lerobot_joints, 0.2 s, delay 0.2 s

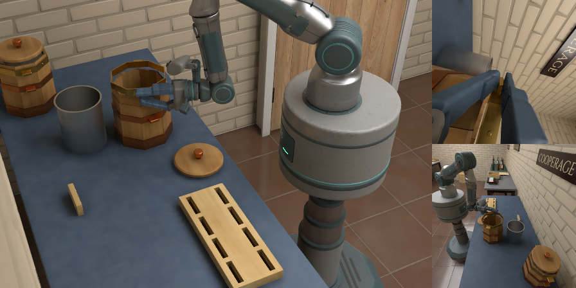R joints 21 56 134 -18 -100 87, 587 -133 226, 100 -5 -1, 0 -2 100, 10. Torso joints 266. Base. Camera 594 1375 1247, -12 -77 -63, -99 16 -1
{"j1.pos": 21.2, "j2.pos": 56.3, "j3.pos": 134.4, "j4.pos": -18.4, "j5.pos": -100.0, "j6.pos": 87.5, "grip.pos": 11, "t1.pos": 265.7, "forward.pos": 0.0, "left.pos": 0.0, "turn_left.pos": 0.0}

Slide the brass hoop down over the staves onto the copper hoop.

{"j1.pos": 21.2, "j2.pos": 55.0, "j3.pos": 134.9, "j4.pos": -18.4, "j5.pos": -99.5, "j6.pos": 87.2, "grip.pos": 0, "t1.pos": 265.7, "forward.pos": 0.0, "left.pos": 0.0, "turn_left.pos": 0.0}
